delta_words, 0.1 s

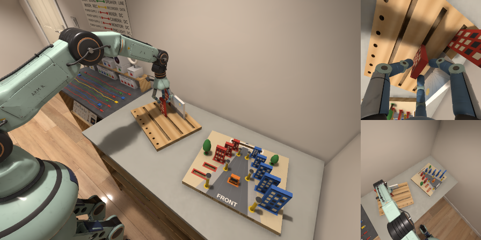R -116 555 792, 0 100 0, 84 0 54, 38, tips 0 -27 146, 24 14 146, -24 13 146. Base. Camera 683, -2 67 74, 100 3 0

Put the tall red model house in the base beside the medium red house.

R down 5 tipaway 0 close 1i499500500m500500500 B500500500
